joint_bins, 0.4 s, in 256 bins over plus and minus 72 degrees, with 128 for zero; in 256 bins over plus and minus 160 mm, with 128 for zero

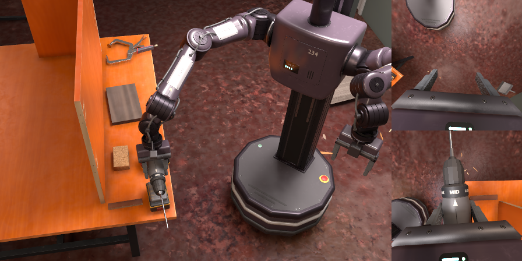R joints 99 20 -121 41 -62 32 -109, 699 -234 201, 15 18 -97, 75 -66 0, 58. L joints -15 140 25 106 -75 46 131, 443 320 411, 0 0 -100, 0 100 0, 90. Torso joints 590. Camera 1380 408 1423, -56 -39 -73, -58 81 1

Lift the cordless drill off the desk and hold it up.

140 143 142 157 117 111 152 110 128 127 128 128 128 128 128 209 128
